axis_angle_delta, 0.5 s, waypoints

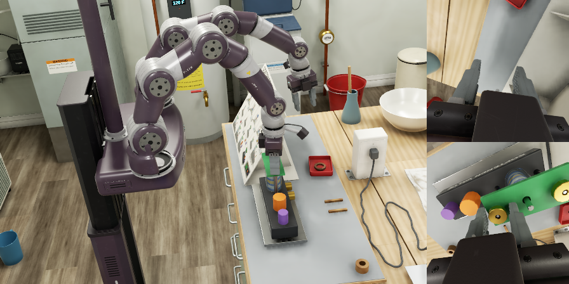R 422 -122 187, 1 0 -100, 22 98 0, 34. L 590 216 202, 12 0 -99, -98 -17 -12, 51. Base. Camera 221 -1419 1131, 1 84 -54, 99 -7 -9

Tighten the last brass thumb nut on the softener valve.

right position: 0.0 0.0 0.1; rotation: 0.02 0.00 -1.00 23.3; gripper: 2.2
left position: 0.0 0.0 0.0; rotation: 0.45 0.28 0.85 0.4
base: 0.0 0.1 0.0
